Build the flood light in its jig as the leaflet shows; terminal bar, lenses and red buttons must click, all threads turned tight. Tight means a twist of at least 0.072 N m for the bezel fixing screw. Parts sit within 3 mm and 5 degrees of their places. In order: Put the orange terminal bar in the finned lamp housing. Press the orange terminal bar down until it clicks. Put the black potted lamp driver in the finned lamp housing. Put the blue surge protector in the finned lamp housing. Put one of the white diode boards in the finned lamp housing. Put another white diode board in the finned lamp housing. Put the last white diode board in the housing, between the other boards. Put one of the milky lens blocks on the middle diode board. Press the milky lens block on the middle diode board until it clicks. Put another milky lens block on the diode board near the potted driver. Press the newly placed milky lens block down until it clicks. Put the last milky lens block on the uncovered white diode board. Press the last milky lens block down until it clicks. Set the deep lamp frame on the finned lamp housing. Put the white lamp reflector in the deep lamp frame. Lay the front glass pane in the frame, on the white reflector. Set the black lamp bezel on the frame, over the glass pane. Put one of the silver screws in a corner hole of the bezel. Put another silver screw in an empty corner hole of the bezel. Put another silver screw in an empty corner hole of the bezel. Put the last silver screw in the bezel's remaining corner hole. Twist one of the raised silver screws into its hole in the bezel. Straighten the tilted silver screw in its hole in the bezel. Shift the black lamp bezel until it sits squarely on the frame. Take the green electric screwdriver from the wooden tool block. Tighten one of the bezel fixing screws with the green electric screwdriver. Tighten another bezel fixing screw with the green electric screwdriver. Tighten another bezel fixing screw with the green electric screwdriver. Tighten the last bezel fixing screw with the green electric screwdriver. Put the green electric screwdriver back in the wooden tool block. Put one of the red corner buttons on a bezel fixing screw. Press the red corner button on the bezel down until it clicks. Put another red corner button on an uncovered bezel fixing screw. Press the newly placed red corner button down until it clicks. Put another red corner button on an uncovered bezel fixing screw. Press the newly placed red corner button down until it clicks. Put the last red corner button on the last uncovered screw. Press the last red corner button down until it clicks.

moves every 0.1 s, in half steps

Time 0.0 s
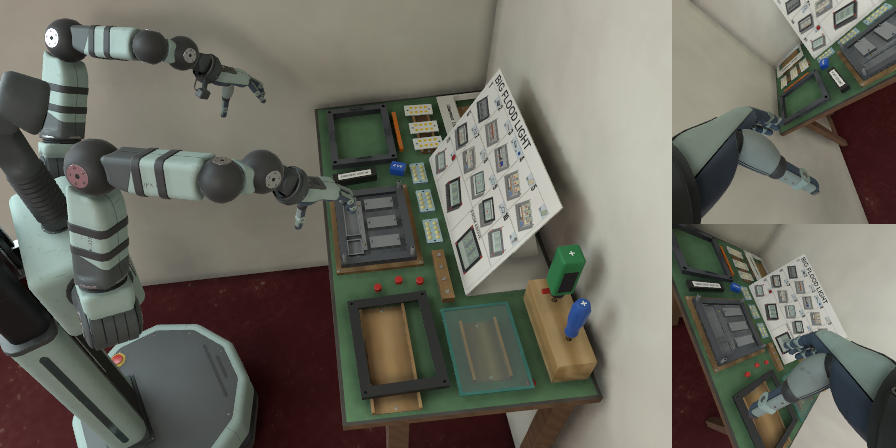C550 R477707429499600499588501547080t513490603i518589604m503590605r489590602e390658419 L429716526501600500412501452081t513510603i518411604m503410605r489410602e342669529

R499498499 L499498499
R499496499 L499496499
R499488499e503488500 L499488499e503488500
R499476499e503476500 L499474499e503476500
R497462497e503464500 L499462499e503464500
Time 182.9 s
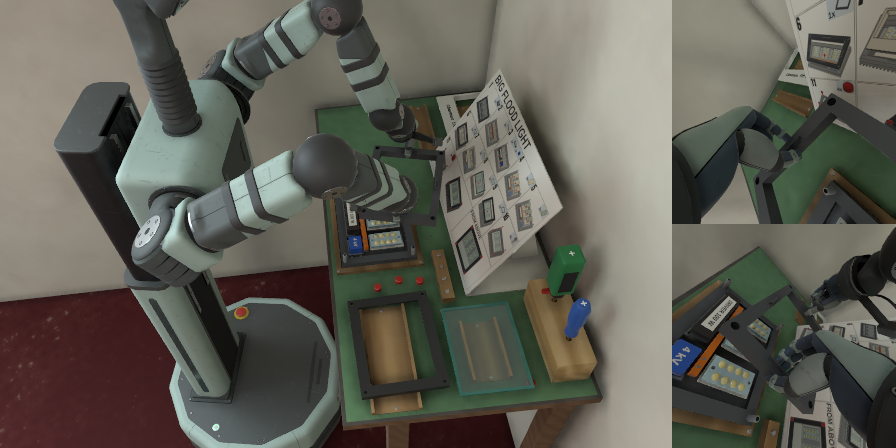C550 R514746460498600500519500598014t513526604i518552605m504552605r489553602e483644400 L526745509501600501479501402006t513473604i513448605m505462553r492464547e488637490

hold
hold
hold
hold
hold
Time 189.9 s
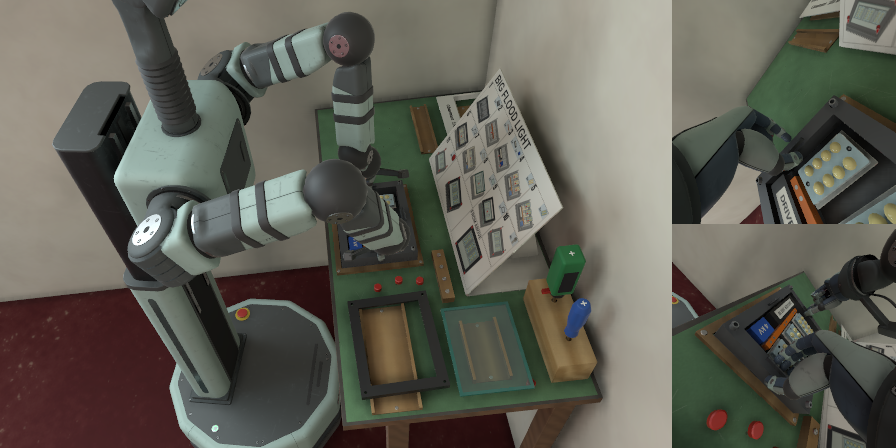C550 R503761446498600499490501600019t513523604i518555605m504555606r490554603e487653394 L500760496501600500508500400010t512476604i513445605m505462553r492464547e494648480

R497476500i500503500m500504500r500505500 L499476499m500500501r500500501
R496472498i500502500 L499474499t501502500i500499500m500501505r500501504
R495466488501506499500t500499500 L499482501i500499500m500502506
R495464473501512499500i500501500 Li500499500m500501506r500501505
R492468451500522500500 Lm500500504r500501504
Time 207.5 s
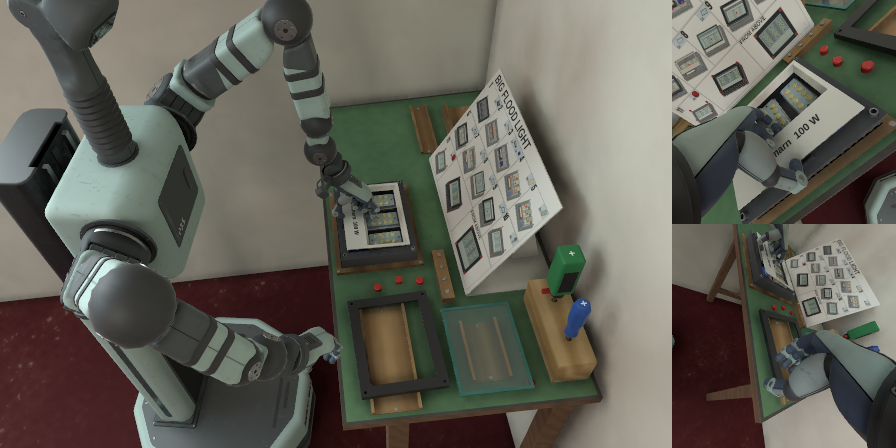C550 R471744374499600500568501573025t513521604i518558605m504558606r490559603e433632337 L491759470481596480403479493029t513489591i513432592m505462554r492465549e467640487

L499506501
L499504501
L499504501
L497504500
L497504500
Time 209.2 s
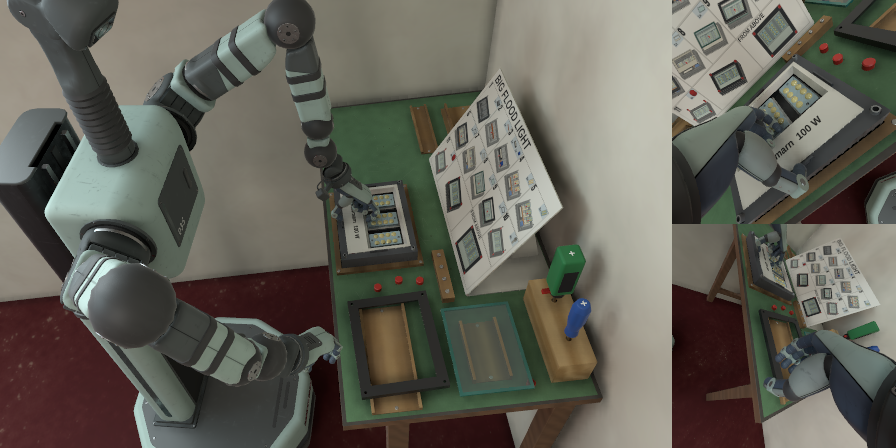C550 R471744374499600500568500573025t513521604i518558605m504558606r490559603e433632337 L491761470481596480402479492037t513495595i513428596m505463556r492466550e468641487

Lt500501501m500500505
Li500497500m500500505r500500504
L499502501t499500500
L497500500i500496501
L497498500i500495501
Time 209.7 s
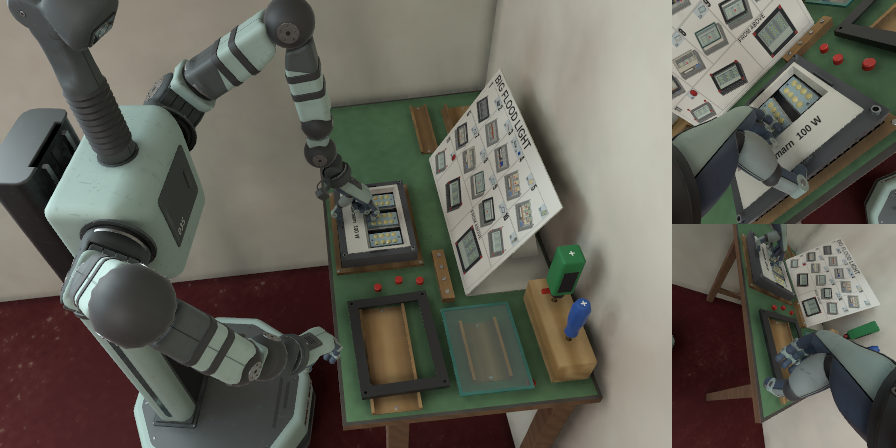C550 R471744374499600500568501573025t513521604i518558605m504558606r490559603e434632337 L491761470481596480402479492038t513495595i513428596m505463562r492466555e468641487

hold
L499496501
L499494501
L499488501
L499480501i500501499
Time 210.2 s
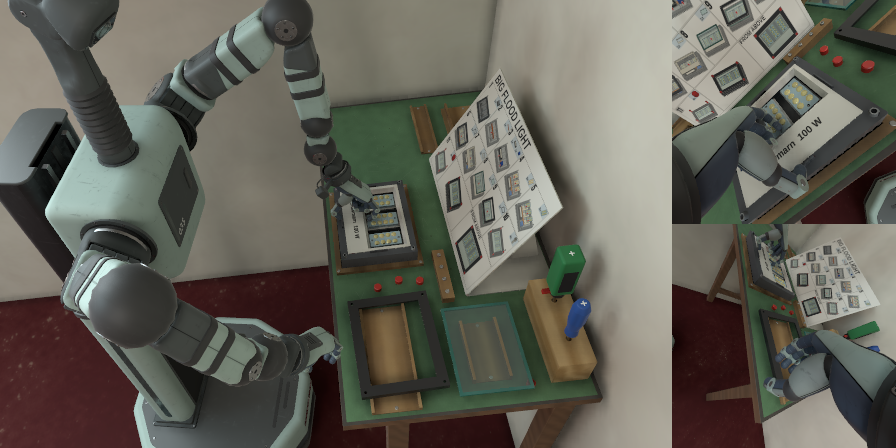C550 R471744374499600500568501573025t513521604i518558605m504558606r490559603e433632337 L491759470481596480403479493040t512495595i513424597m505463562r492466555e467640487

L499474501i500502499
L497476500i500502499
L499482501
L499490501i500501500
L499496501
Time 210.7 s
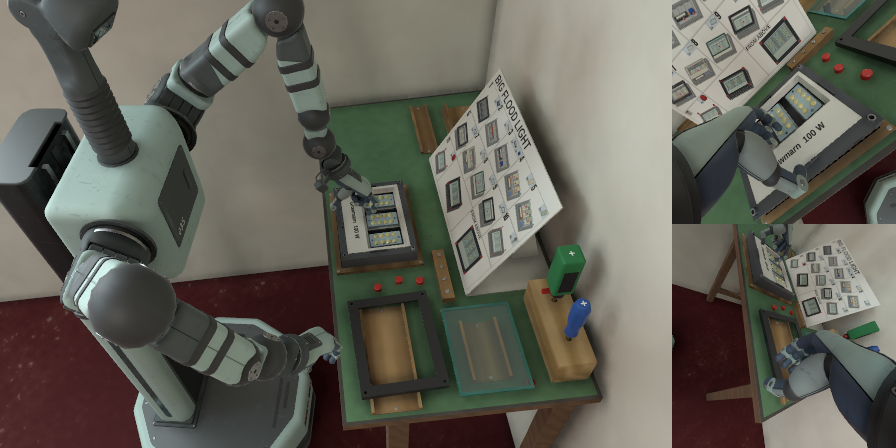C550 R471744374499600500568501573025t513521604i518558605m504558606r490559603e433632337 L491754470481596480403479493038t512495595i513426596m505463562r492466555e464635487

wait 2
Rt500499501i500502501m499500499
Rt500492502i499509502m500493495r500496498
Rt499482501i497520501m500481481r500482487
Rt500474499i496526498m501480468r501476472
Rt500476498i497521497m500488468r502480461
Ri497513497m500496477r501492467 L499498501
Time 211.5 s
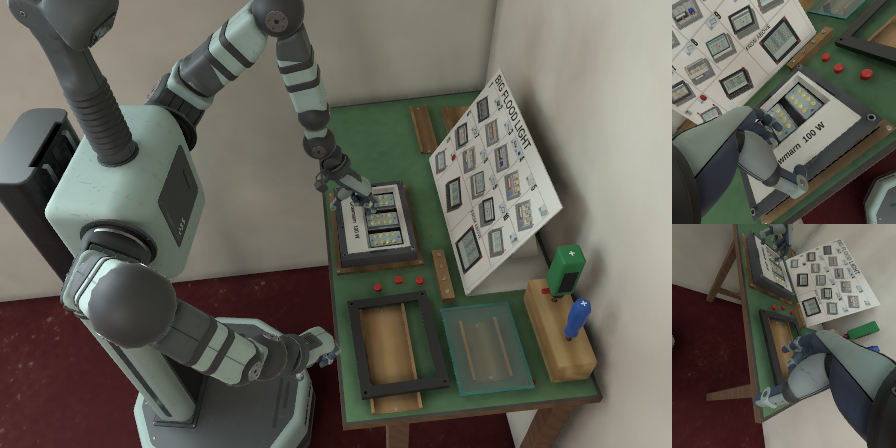C550 R471744374499600500568501573052t512496605i515585605m504537574r491535575e433632337 L491754470481596480403479493038t512495595i513426596m505463562r492466555e464635487

Rm501499491
Rm501499495
Ri499500500r500500498
R511500506501504501500t500507501i499497501
R533500519503508503500t500511501i499493501m500500499
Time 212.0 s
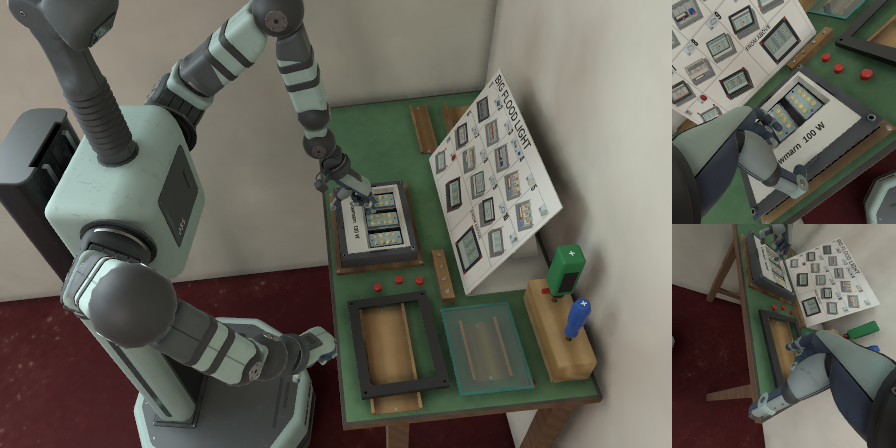C550 R471744375499600500569500572059t513491604i513588604m505536563r491534556e434632337 L491754470481596480403479493038t512495595i513426596m505463562r492466555e464635487

R560504532504514504500t500513501i500491501
R581510543507522505500t500512500i500490500
R592514549507526505500t500505500i500490500
R595516552508526506500t500505500i500494500
R596516551510526505500t500503500i500498500
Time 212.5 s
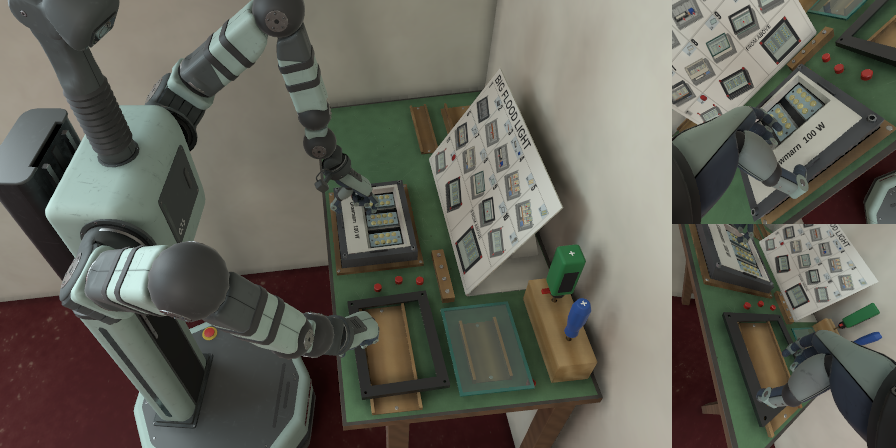C550 R492747385494600506581501559037t513505604i513573605m505537563r491534556e448637348 L491754470481596480403479493038t512495595i513426596m505463562r492466555e464635487

R595516550510526505500t500511499i500492500m500500499r500500499
R595516550508526503500t499500500i500498500
R595516550510526502500t500505500i500492500
R595516550510526502500t500496500i500502500
R593518548510526502500i500502500m500500501
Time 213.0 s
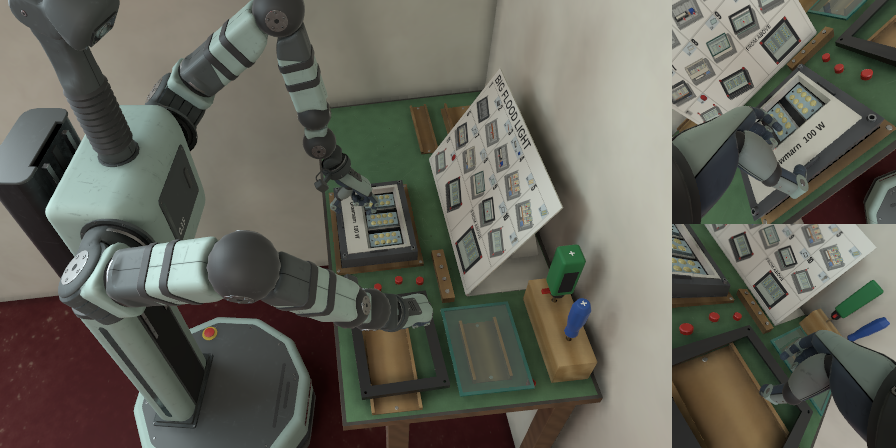C550 R517752398493599516592501538028t512511604i513567605m505537562r491534555e460649360 L491754470481596480403479493038t512495595i513426596m505463562r492466555e464635487

R593518548510526502500
R593518548510526502500
R592516547510526502500
R588516545511524501500
R574516538508522501500
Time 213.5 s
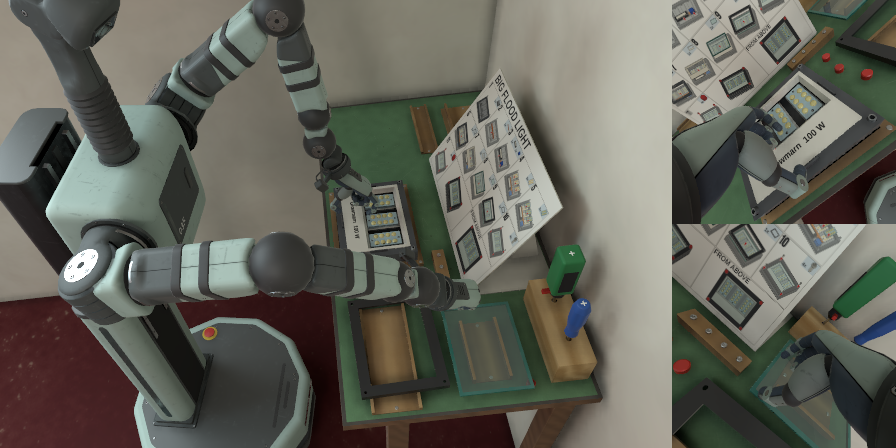C550 R542757412494596526599501517033t512508604i512571605m505537563r491534555e468666372 L491754470481596480403479493038t512495595i513426596m505463562r492466555e464635487

R556514527504516499500
R534512518503510497500
R512510505
R501508499
R497502497
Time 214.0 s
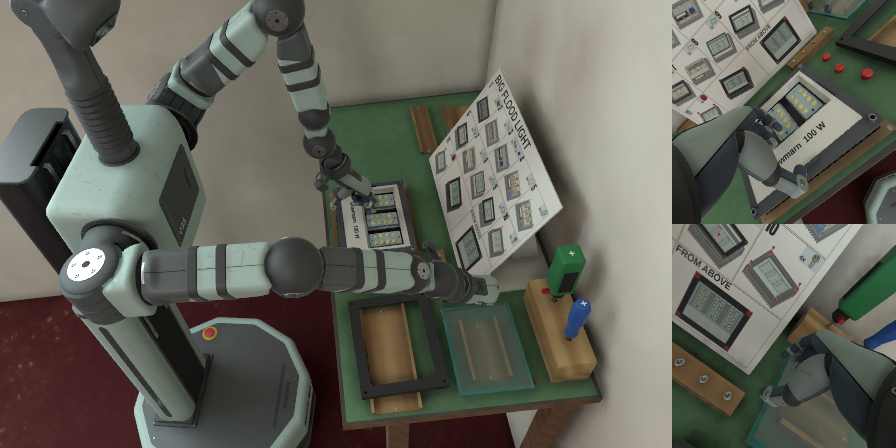C550 R550761416497596529600501509033t512508604i512571605m505537563r491534555e469677378 L491754470481596480403479493038t512495595i513426596m505463562r492466555e464635487

hold
hold
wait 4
R497498497
hold
hold
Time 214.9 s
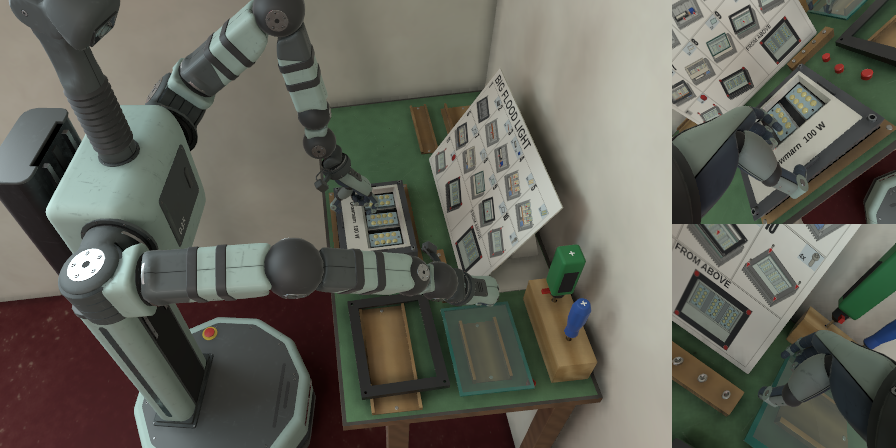C550 R550761416497596529600501509033t512508604i512571605m505537563r491534555e469677378 L491754470481596480403479493038t512495595i513426596m505463562r492466555e464635487

R496498498
hold
R496500498
R496506498
R494514500501500501500
R494516500
R496516501
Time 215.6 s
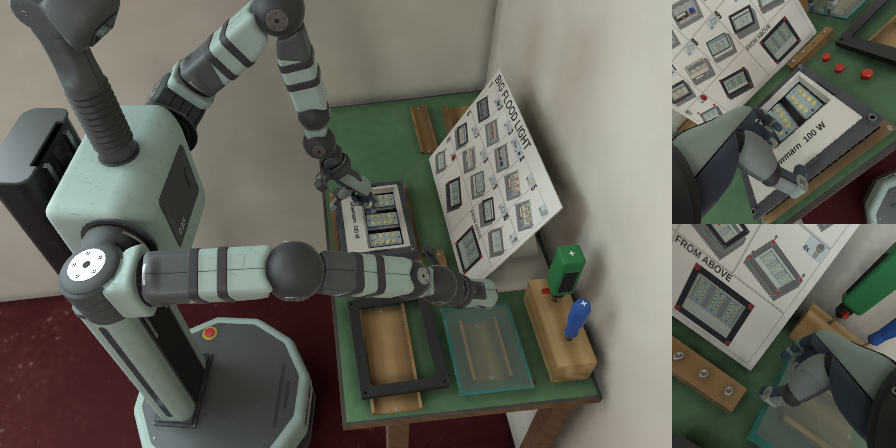C550 R550763416496596529600501509033t512508604i512571605m505537563r491534555e469679378 L491754470481596480403479493038t512495595i513426596m505463562r492466555e464635487

R497512500
R497510500
R497506497
hold
R498500494
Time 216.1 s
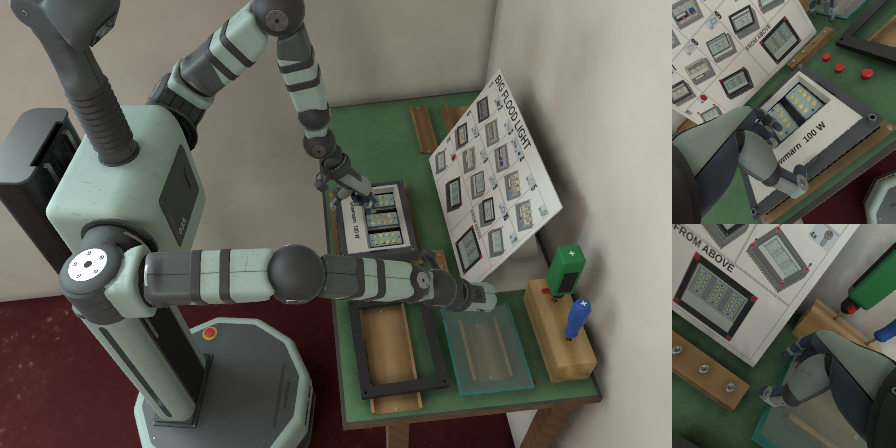C550 R550766415496596529600501509033t512508604i512571605m505537563r491534555e469682379 L491754470481596480403479493038t512495595i513426596m505463562r492466555e464635487

R498500489
R498498483
R497498479
R499498477
R500498476
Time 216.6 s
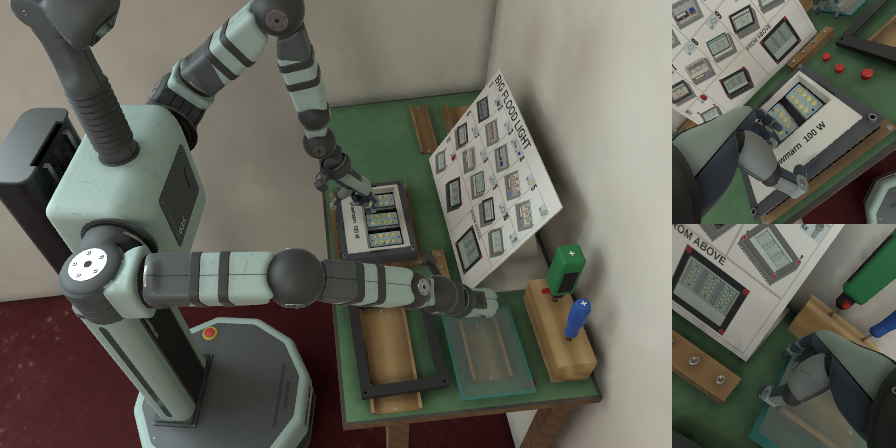C550 R550766412496596529600501509033t513508604i513571605m505537563r491534555e469681376 L491754470481596480403479493038t512495595i513426596m505463562r492466555e464635487

R500498479
R498498483
Rt498500500
R496496498
R497492503
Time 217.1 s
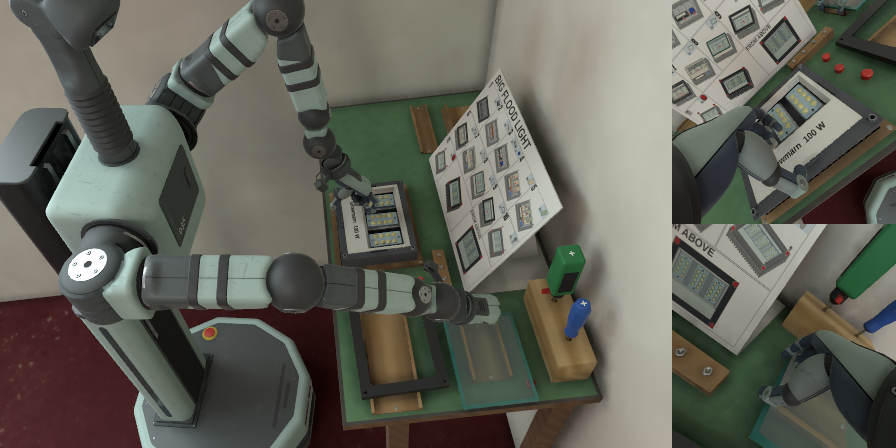C550 R550766409496596529600501509033t513508604i513571605m505537563r491534555e469681375 L491754470481596480403479493038t512495595i513426596m505463562r492466555e464635487

R498486504t499500501
R497484503
R496484501t501500500
R497490500
R497494500
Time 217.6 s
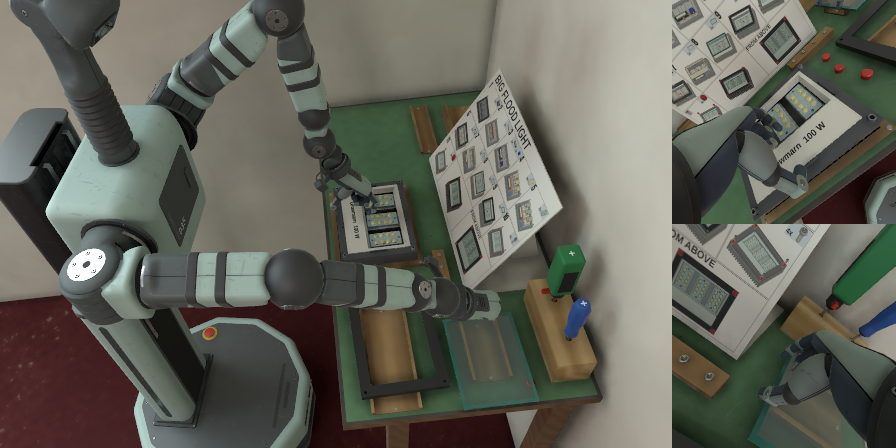C550 R550763409496596529600501509033t512508605i513571605m505537563r491534555e469679375 L491754470481596480403479493038t512495595i513426596m505463562r492466555e464635487

hold
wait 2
L497488500
L497478500
L497482500
L497492500
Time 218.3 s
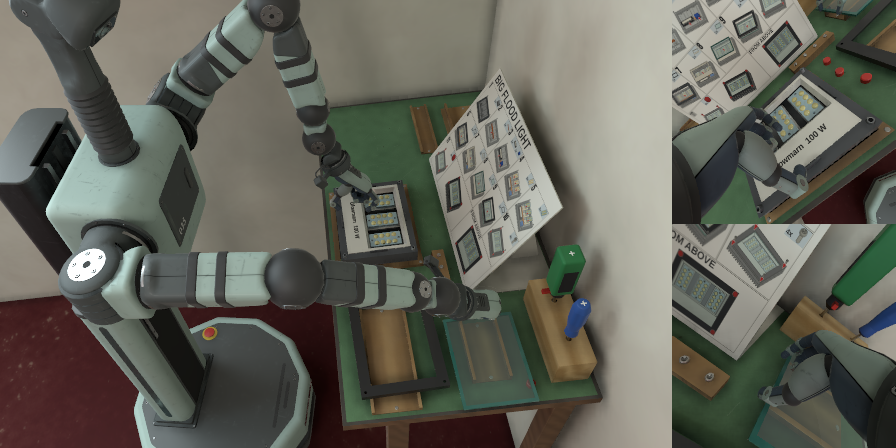C550 R550763409496596529600501509033t513508604i513571605m505537563r491534555e469679375 L491752470481596480403479493038t512495595i513426596m505463562r492466555e462633487

hold
hold
hold
Lt501501502i500498503
Lt501505506i499493507
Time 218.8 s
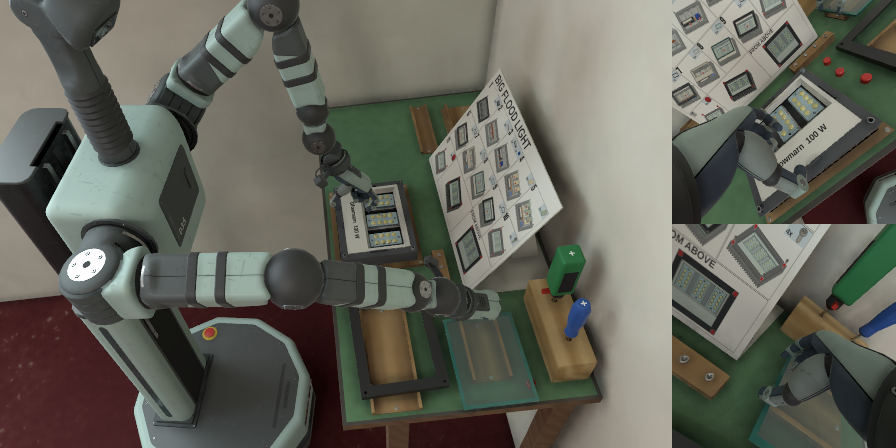C550 R550763409496596529600501509033t513508604i513571605m505537563r491534555e469679375 L491751470481596480403479493040t513496596i513425598m505463562r492466555e462632487

Lt502511508i500488508
Lt500513506i500488505
Lt500510502
Lt499505500
hold
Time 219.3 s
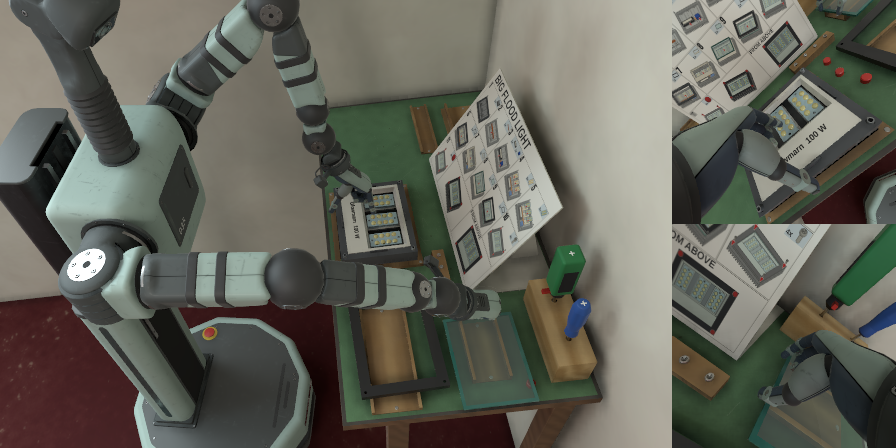C550 R550763409496596529600501509033t513508604i513571605m505537563r491534555e469679375 L491751470481596480403479493060t513511603i513413604m505463562r492466555e462632487

hold
hold
Rt500499500i500502500 L515492481t500498501i500502501
Rt500495500i500505500 L533488462499498496500t500495502i500503501
Rt500492500i500508500 L552486444499498493500
Rt500489500i500510500 L561486433498498491500t500495501i500505501
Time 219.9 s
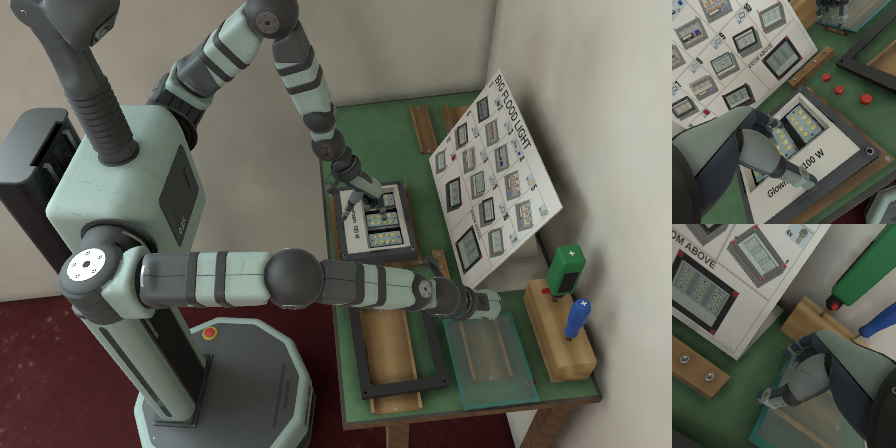C550 R550763409496596529600501509042t512502605i512577605m505537563r491534555e469679375 L499749462484596479402482492054t513506605i513416605m505463562r492466555e462632481

Rt500491500i500508500 L568486426498498491500t500483503i500518503m500500499r500500498
R497496497 L570488425498498491500t500498500i500501500m500500501r500500501
R497484481 L570492425498498491500t500503499i500495499r500500501
R498472459 L570496425498498491500
R500474428499500499500 L570500425496498490500
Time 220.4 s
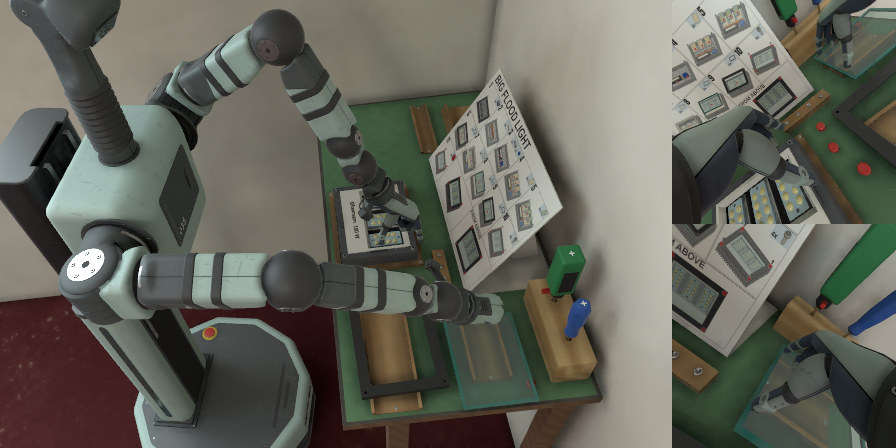C550 R551760404496596529600501509052t512495604i512583605m505537563r491534555e469676372 L518747442491597476401489490052t513504605i512417606m505463563r492466556e464637469

R501484405 L570504425496498490500
R501494392 L570510425498498491500
R499498391499502501500 L568514423498500491500e526566469
R498500389 L570518425496500490500e530576479
R499498394 L569520430496498490500e529584482
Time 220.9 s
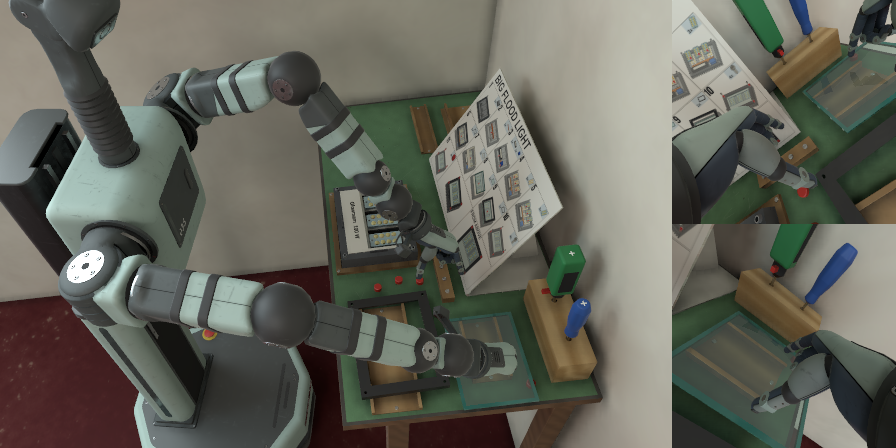C550 R552759379497596528600501508052t512495604i512583605m505537563r491534555e467676358 L535750424498597474401495490053t513505604i512417606m505463563r492466556e469652460

R499500397499500499500 L565522434496498490500e523590474
R499500405 L557526441498498491500
R497502425 L541530456498498494500
R496502447497502500500 L524528473
R496506477 L509522492499500496500
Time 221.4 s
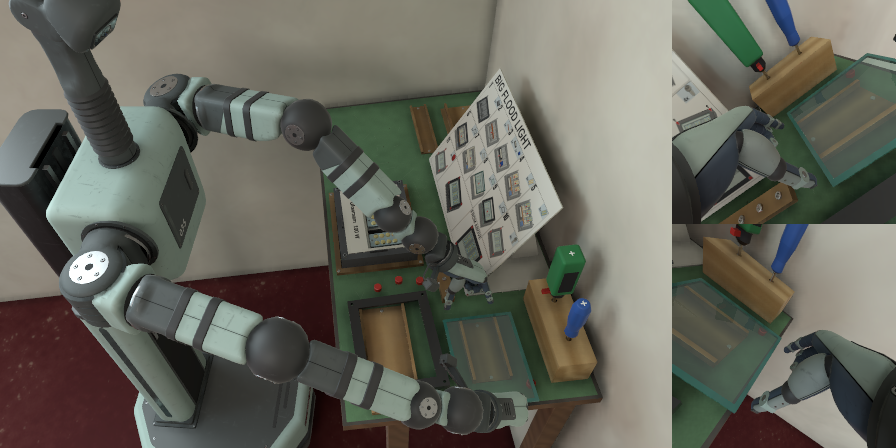C550 R552760356497596528600501507052t512495604i512583605m505537563r491534555e464684350 L549758410503596473401500488053t513505604i512417606m505463563r492466556e472672453

R496508496 L501514501
L498506504
hold
hold
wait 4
R496498504
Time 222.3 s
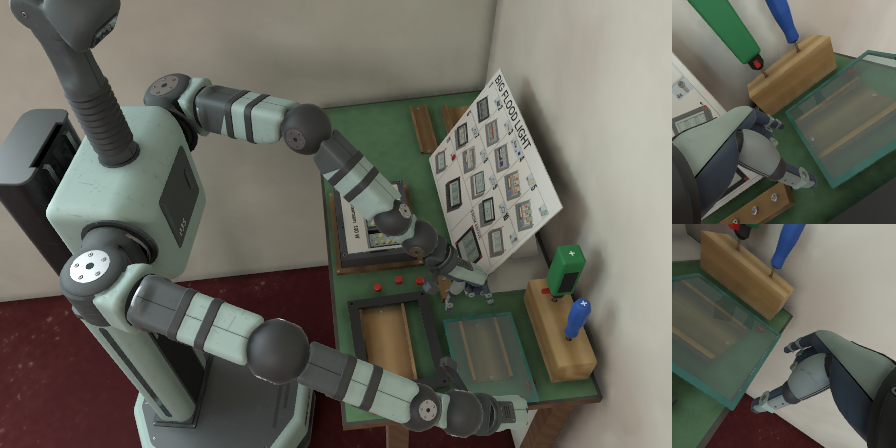C550 R552762355497596527600501507052t512495604i512583605m505537563r491534555e464686350 L549760410504596472401501488053t513505604i512417606m505463563r492466556e472674453

R494496508 L497498505
hold
hold
hold
R496508504503498500500 L497506503
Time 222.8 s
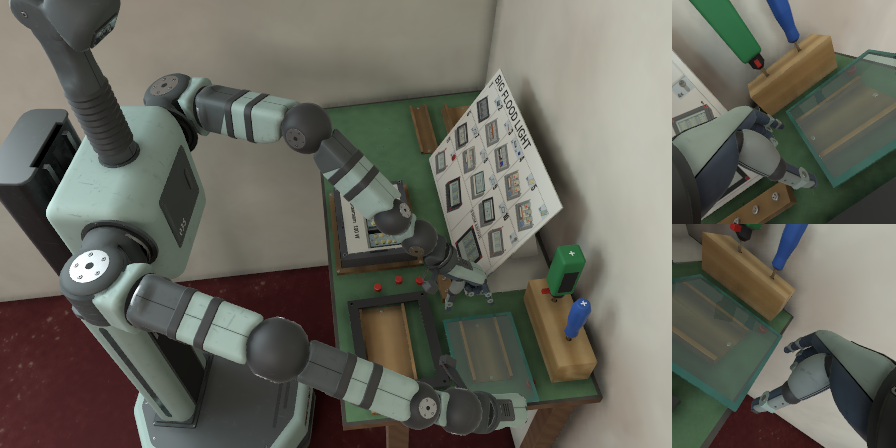C550 R552761356497596527600501507052t512495604i512583605m505537563r491534555e464685350 L549760411504596472401501488053t513505604i512417606m505463563r492466556e473674453

R494516505 L496514504499500501500
R494520505 L496520504
R496514504 L497516503
R494512505 L497512503
R494508502 L497508503
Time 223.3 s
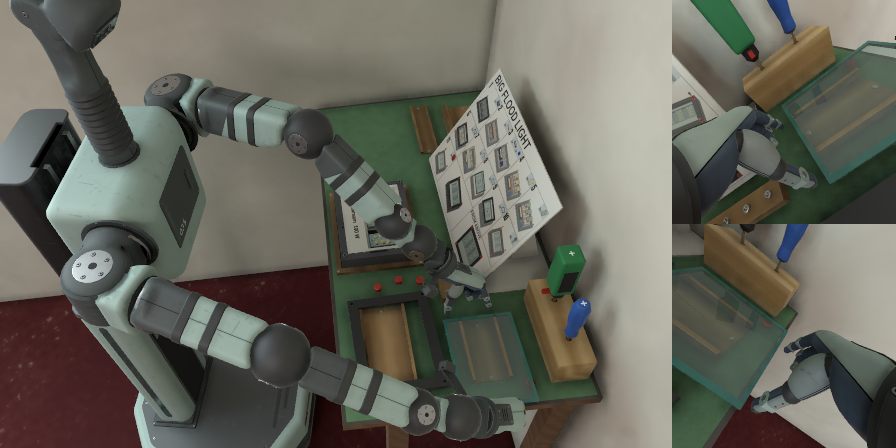C550 R552766356497596529600501508052t512495604i512583605m505537563r491534555e463692351 L549764411504596472401500488053t513505604i512417606m505463563r492466556e473677453

R494506502 L497506503
R494502502
hold
L497500503
hold
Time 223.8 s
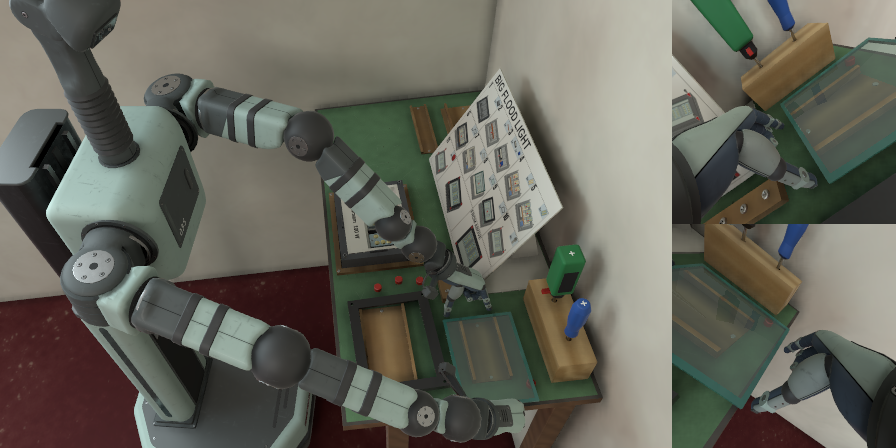C550 R552767357497596529600501508052t512495604i512583605m505537563r491534555e463694352 L549765411504596472401500488053t513505604i512417606m505463563r492466556e473679453

hold
hold
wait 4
R492496509t500504500i500496500 L498496494t500496500i500501500
R491496516t500505500i500495500 L498496489t500495500i500503500
R492496518i500495500 L498498486t500495500
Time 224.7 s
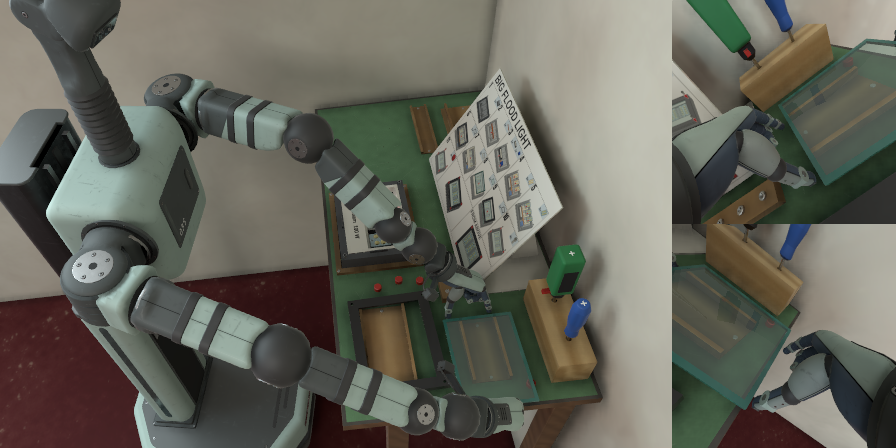C550 R552767357497596529600501508049t512497605i512581605m505537563r491534555e464692351 L549766410504596472401500488050t513503605i513418606m505463563r492466556e472679452

R493496517t500504500i500496500 L499498490t500495500i500503500
R495496515t500501500i500499500m500500499 L499498493i500503500
R496496514t501501500i500499500 L498498494i500503500
R495498512t502501500r500500499 L498498494i500503499
R495496512m500500499 L498498494i501499500m500500499r500500499
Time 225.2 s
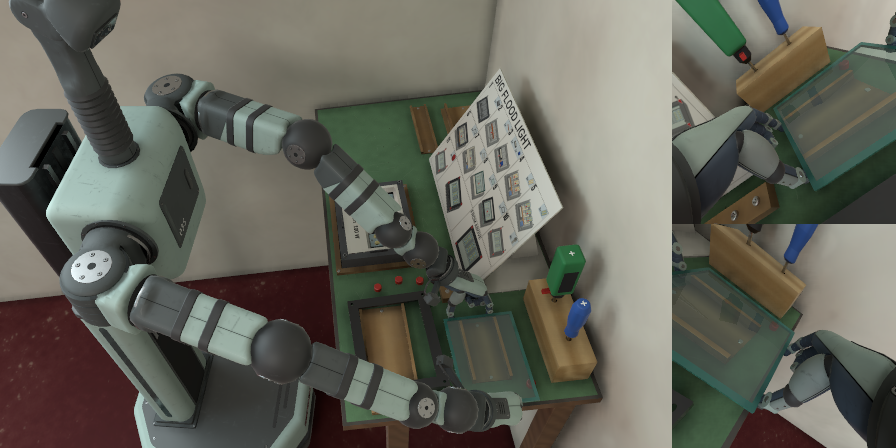C550 R552767360497596528600501508044t509500604i511577605m505537562r491534555e464690352 L549766407504596472401500488043t509498604i512423605m505463563r492466556e472681451

R494496511 Lt504497500i501500500
Rt504501500i502498500m500500499 L495496494
Lm500500499r500500499
hold
Rt504502501i502497501
R495494510 L495494497
